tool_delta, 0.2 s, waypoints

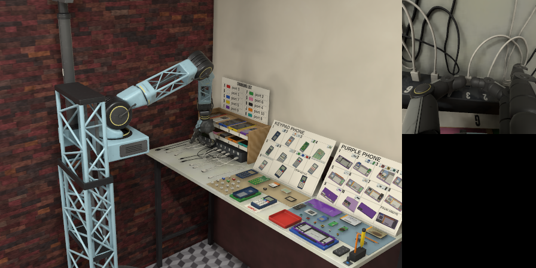R 46 1031 2656, 6 99 13, -73 -5 68, 7, tips 0 -17 159, 30 103 173, 0 13 161, -30 95 176. Camera 1063, 0 34 94, 100 -1 0

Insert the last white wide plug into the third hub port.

R494499502500500500493t500515490i500505497m500475483r500500500
